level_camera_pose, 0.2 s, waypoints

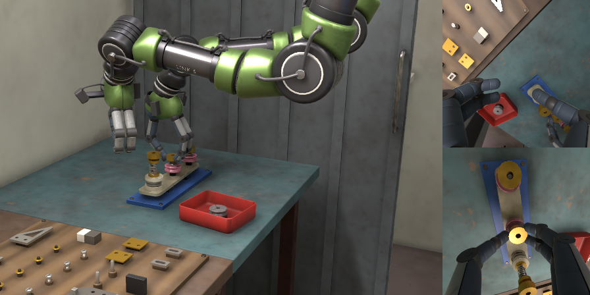R -105 479 1464, 15 99 -7, 89 -17 -42, 22, tips 0 -19 144, 12 20 146, -12 19 146. L -194 406 1273, 0 100 0, -32 0 95, 46, tips 0 32 130, 12 -31 131, -12 -31 131. Base. Camera 560, 1 30 95, 100 -2 0
R474620616515599493589483458022t500500500i500500500m500500500 L451601568500600500468500595046t500500500i500500500m500500500 B500500500

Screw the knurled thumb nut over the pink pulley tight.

R474620616515599493589483458004t500540471i500465481m500465481 L451602568500600500468500595046 B500500499
